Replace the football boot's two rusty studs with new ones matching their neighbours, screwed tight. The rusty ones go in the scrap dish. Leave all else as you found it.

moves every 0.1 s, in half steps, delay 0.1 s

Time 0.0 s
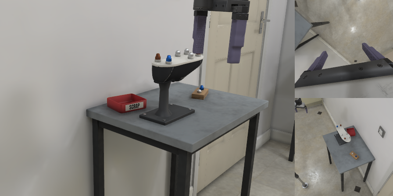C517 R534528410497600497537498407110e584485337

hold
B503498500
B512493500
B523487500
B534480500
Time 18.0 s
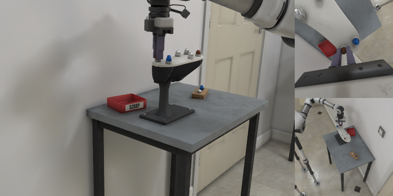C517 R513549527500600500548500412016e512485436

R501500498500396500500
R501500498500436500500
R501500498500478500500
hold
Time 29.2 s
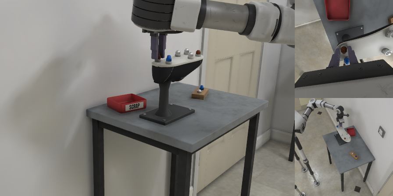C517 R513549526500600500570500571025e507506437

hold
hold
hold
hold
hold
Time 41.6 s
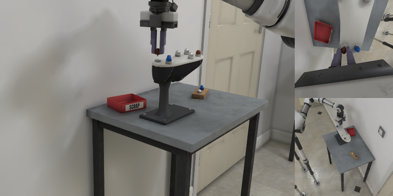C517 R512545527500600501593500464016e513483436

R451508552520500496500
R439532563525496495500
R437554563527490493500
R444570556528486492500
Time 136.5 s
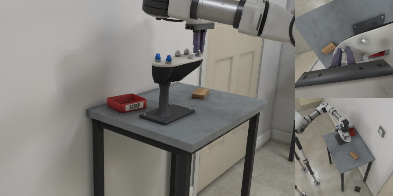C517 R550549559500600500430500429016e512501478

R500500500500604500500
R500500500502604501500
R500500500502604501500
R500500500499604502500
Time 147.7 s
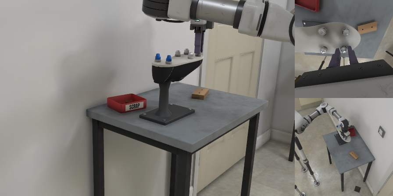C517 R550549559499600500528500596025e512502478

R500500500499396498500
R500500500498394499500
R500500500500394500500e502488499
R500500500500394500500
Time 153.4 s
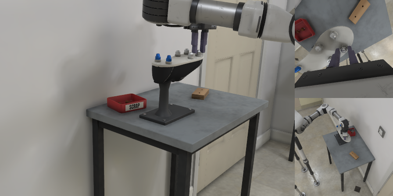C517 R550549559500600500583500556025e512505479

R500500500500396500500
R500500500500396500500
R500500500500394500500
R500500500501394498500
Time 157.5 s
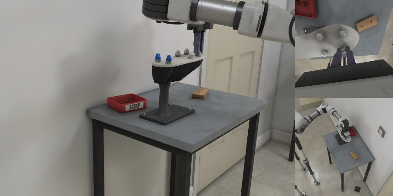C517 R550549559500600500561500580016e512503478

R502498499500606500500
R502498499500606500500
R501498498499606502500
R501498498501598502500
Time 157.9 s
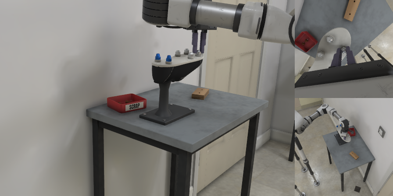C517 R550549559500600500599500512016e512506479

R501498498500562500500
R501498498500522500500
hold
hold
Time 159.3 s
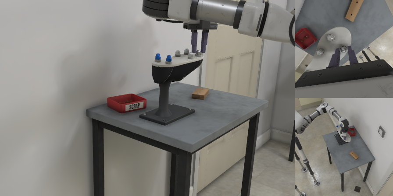C517 R550549559500600500592500539025e512502478

R500500500501394498500
R501500498500396500500
R500500500498396499500
R500500500501394498500
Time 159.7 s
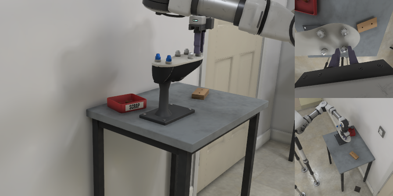C517 R550549559500600500538500593025e513498477

R500500500501394498500
R500500500500394500500
R500500500500394500500e502488499
R500500500501396498500
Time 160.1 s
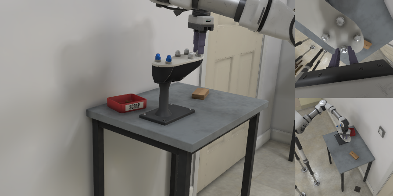C517 R550549559500600500460500592025e514493477

R500500500501396498500
R500500500498394499500
R500500500500394500500
R500500500500394500500
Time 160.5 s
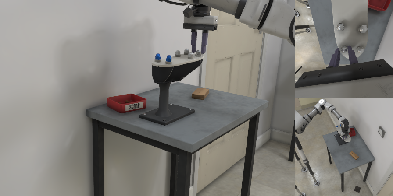C517 R550549559500600500407500536025e515490476

R500500500501394498500
R500500500500396500500e501496498
R500500500500396500500e498504499
R502500501501402498500e497512503
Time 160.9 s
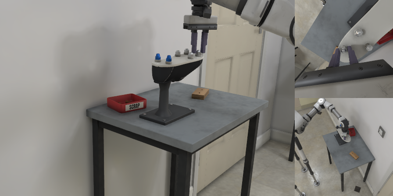C517 R550549559500600500409500459025e516485476

R500500500500438500500
R500500500500478500500
hold
hold
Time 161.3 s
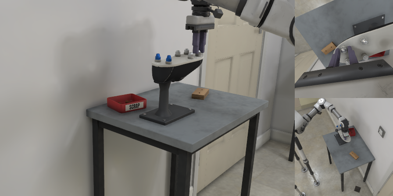C517 R550549559500600500430500428025e515487476

R500500500500500500475
R500500500500502500500
R500500500500504500500
R500500500500508500500
R500500500500526500500
R500500500500548500500
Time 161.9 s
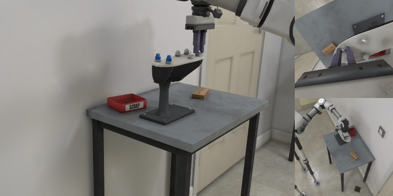C517 R550549559500600500426500432016e515487476

R500500500500570500500e493526504
R500500500500588500500
R500500500500596500500
R500500500502598501500
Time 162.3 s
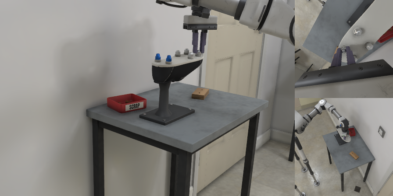C517 R550549559500600500402500482016e514491476

R500500500501600502500
R502500501501600502500
R502498501500598500500
R502498501500598500500
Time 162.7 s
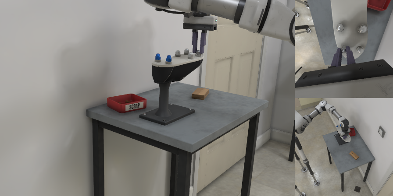C517 R550549559500600500411500545016e513496477

R502498501502598501500
R502498501500598500500
R502498501500600500500
R502498501502596501500
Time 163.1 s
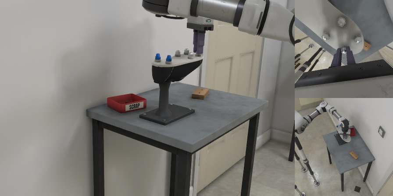C517 R550549559500600500473500596016e513500478

R502498499502574501500
R502498499500552500500
R502498499500540500500
R502498499500538500500
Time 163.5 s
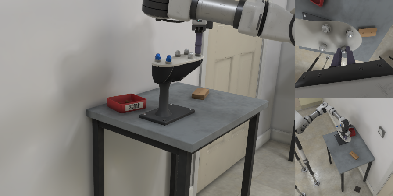C517 R550549559500600500524500597016e512502478

R502498499500538500500
R502498499500540500500
R502498499500540500500
R502498499500538500500
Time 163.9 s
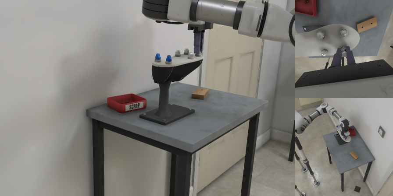C517 R550549559500600500551500586016e512503478

R502498499500538500500
R502498499500540500500
R502498499500540500500
R502498499500538500500
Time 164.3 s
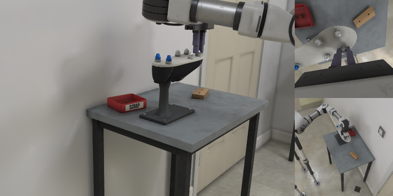C517 R550549559500600500574500568016e512504479

R501498498500540500500
R500500500500490500500
hold
hold
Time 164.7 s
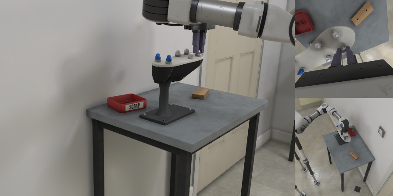C517 R550549559500600500580500560016e512505479

hold
hold
R500500500500504500500
R500500500500508500500
R500500500500510500500
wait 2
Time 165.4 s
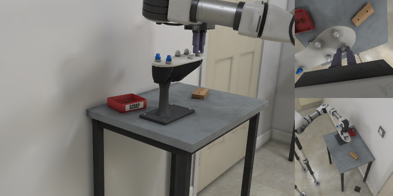C517 R550549559500600500578500563016e512504479

R500500500500504500515
hold
R500500500500502500500
R500496500
R500486500
R500474500502504501500
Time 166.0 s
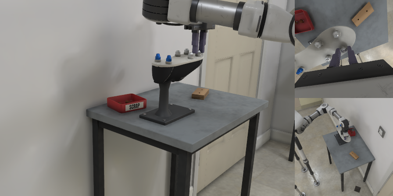C517 R550549559500600500578500562023e512504479

R500458500510504503500
R501446498519502508500
R502442494526500512500
R505442491530500513500
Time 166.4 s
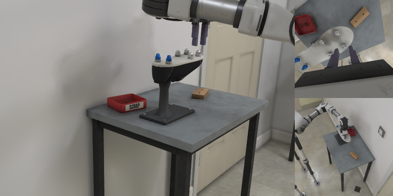C517 R550541559497600507580498561031e512500476

R507444485530500511500
R508444481530500511500
R509450478530500511500
R509458476526500510500
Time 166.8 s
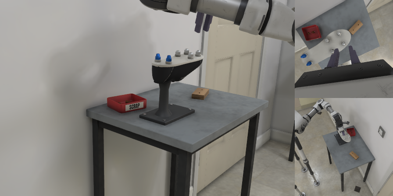C517 R551528556488595529580492560031e510495466

R508476481519500508500e496500472
R505492489511500505500e496506484
hold
hold
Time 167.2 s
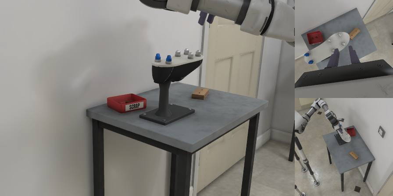C517 R553522552482588543580488558031e509494459

hold
hold
hold
hold
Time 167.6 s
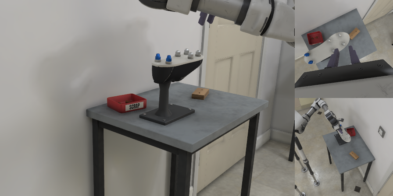C517 R553522552482588543580488558031e509494459

hold
hold
hold
hold
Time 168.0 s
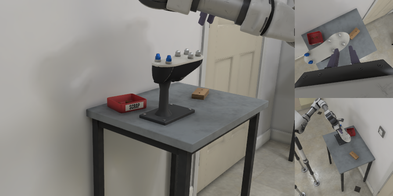C517 R553522552482588543581488558031e509494459

done
